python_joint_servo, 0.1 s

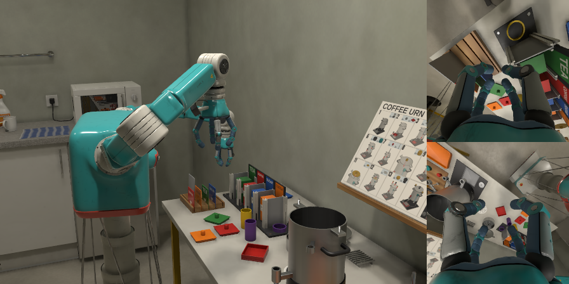R joints 110 99 -69 112 125 -114 -45, 312 -392 478, 0 0 -100, 0 100 0, 60, tips 0 -37 123, 36 0 123, 0 36 123, -36 0 123. L joints 69 70 -68 92 -87 85 61, 486 374 183, -3 -2 -100, 90 43 -4, 23, tips 0 18 123, 19 0 123, 0 -18 123, -19 0 123. Torso joints 455. Base. Camera 104 -1593 784, 16 96 -24, 98 -17 -2
right.servo_j([1.919, 1.723, -1.204, 1.947, 2.175, -1.983, -0.793])
right.gripper.move(0.060)
right.move_thumb(0.000, -0.037, 0.123)
right.move_index(0.036, 0.000, 0.123)
right.move_middle(0.000, 0.036, 0.123)
right.move_ring(-0.036, 0.000, 0.123)
left.servo_j([1.201, 1.225, -1.191, 1.598, -1.525, 1.480, 1.065])
left.gripper.move(0.023)
left.move_thumb(0.000, 0.018, 0.123)
left.move_index(0.019, 0.000, 0.123)
left.move_middle(0.000, -0.018, 0.123)
left.move_ring(-0.019, 0.000, 0.123)
torso.move(0.455)
base.move(0.000, 0.000, 0.000)

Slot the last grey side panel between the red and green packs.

right.servo_j([1.920, 1.723, -1.204, 1.947, 2.176, -1.984, -0.792])
right.move_thumb(0.000, -0.037, 0.124)
right.move_index(0.037, 0.000, 0.123)
right.move_middle(0.000, 0.037, 0.123)
left.servo_j([1.173, 1.296, -1.178, 1.715, -1.524, 1.463, 0.953])
left.move_thumb(0.000, 0.019, 0.123)
left.move_index(0.018, 0.000, 0.123)
left.move_middle(0.000, -0.019, 0.123)
left.move_ring(-0.018, 0.000, 0.124)
